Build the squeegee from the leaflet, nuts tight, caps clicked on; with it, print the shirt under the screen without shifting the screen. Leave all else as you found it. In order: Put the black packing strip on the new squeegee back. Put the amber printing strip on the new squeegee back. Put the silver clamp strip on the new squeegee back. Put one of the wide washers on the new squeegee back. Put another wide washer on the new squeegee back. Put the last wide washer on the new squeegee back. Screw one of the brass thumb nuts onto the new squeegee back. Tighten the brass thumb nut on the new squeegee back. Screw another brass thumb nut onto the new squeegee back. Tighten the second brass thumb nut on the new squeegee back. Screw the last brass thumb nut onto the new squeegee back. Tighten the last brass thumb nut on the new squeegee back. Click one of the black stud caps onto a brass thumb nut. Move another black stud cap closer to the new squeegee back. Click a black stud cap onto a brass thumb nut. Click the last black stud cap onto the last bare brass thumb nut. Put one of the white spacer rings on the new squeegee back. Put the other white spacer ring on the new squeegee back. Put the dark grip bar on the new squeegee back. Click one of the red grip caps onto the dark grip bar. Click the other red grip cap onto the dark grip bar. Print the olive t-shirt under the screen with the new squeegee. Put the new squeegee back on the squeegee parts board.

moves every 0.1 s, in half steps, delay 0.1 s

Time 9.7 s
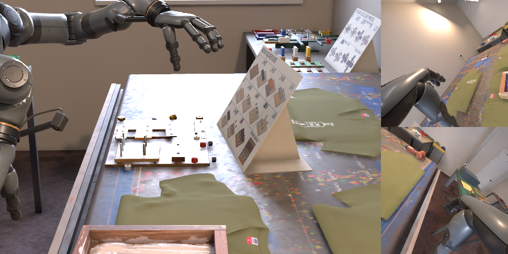C519 R428615472500600500477500403096t517487622i529606623m506607625r482607621e354532479 L505577615543584468438554557096t517513622i529394623m506393625r482393621e416573713

L514516467504522477500e513448498
Re501502498 L510518474505526475500e508454498
L505514475506536469500e507464499
Re498500499 L496510475503544461500e507476495
Re498502499 L487506474501548457500e507490495
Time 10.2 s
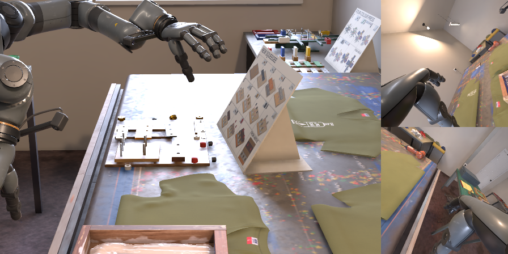C519 R428615472500600500477500403096t517487622i529606623m506607625r482607621e354533478 L508580606554573458470563572096t517513622i529394623m506393625r482393621e419563712

L474512477503554458500e511498497
L466510479499554456500e512500495
L455522486501554457500
L448526494500556459500
L439532503500556463500e511500492
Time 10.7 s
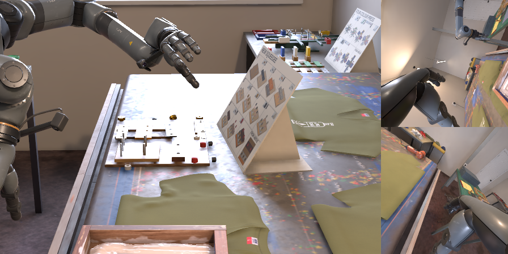C519 R428615472500600500477500403096t517487622i529606623m506607625r482607621e354533478 L499583600552551432532562571096t517513622i529394623m506393625r482393621e422563711

L434538512500556468500e513496493
L429542520500558470500e514498492
Re504496502 L426546530500558475500e514500492
L428544540500556479500e511502492
L427542549498556483500e512496491
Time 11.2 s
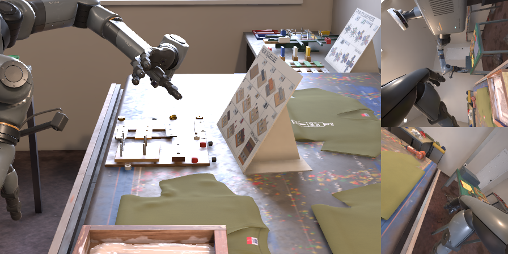C519 R428615472500600500477500403096t517487622i529606623m506607625r482607621e354532478 L480593605524539411578547541096t517513622i529394623m506393625r482393621e424563709

L429540559498556487500e513498489
L432538565498554492500e511500492
L436534565500554496500e514498492
L441534566505558498500e523496483
L454536554521562495500e536492472
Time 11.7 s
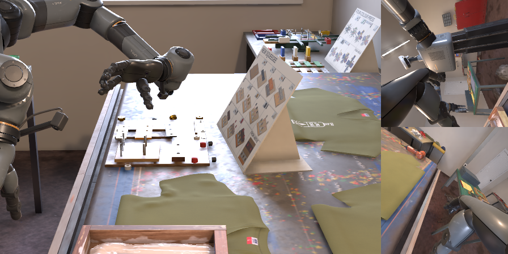C519 R428615472500600500477500403096t517487622i529606623m506607625r482607621e354532478 L460603622481536408592539496096t517513622i529394623m506393625r482393621e427562707

L476538528541558488500e548480458
R501500498 L503536499553546479500e554472448
L520532484557534472500e553468442
L529524480554526468500e545464443
L536516485551520466500e536460447
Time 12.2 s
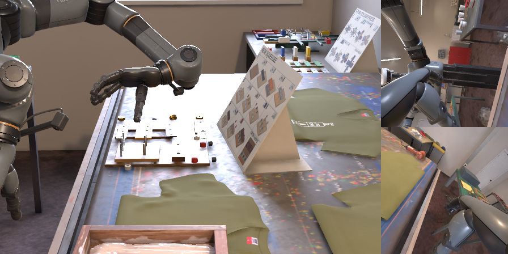C519 R428615472500600500477500403096t517487622i529606623m506607625r482607621e354532478 L458613627458571443591531472096t517513622i529394623m506393625r482393621e440555693

L537512491546516466500
L538506494542514466500
L541500493536512467500
L540496494531510469500
L536496497526506473500
